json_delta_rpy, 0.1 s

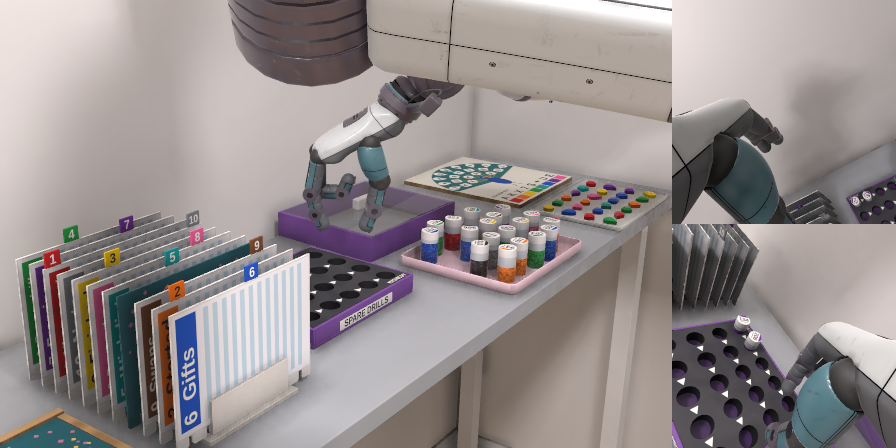R 848 -140 899, 1 0 -100, 87 49 1, 24, tips 21 27 153, 22 89 155, 9 55 92. L 831 66 1325, 0 0 -100, -100 0 0, 119, tips 22 14 152, 30 -130 154, 6 -130 154. Camera 145 890 1325, 54 -78 -33, -82 -57 0

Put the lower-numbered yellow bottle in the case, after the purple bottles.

{"right": {"position": {"x": -10.7, "y": -20.7, "z": 0.7}, "rotation": {"roll": -0.3, "pitch": 0.0, "yaw": -0.5}}, "left": {"position": {"x": 0.0, "y": -0.3, "z": 0.0}}}
